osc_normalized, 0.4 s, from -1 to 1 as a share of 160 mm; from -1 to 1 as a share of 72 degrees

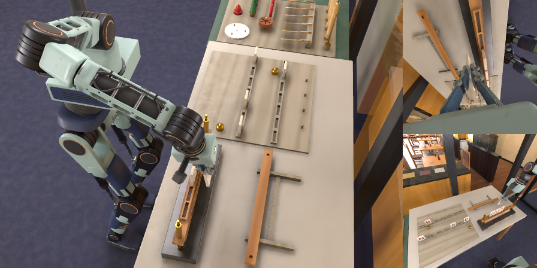R 439 -303 210, 12 31 -94, -99 -1 -13, 7. Base. Camera 565 -934 1145, -14 62 -77, 98 22 0

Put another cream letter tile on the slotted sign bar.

[-0.271, -0.175, -0.150, 0.003, -0.001, 0.001, 1.00, 0.000, 0.000, 0.000]
